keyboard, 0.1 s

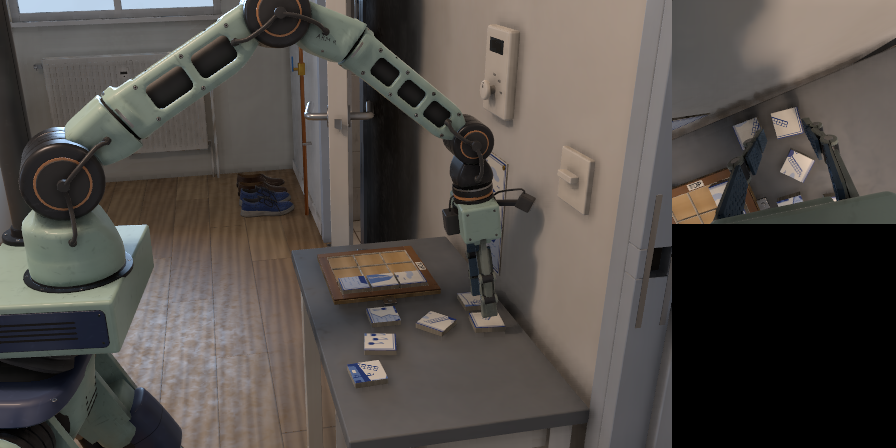R 241 575 1074, 15 99 3, 5 2 -100, 64. Base. Camera 631, -1 38 93, 100 2 0

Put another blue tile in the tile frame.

> d1 f1
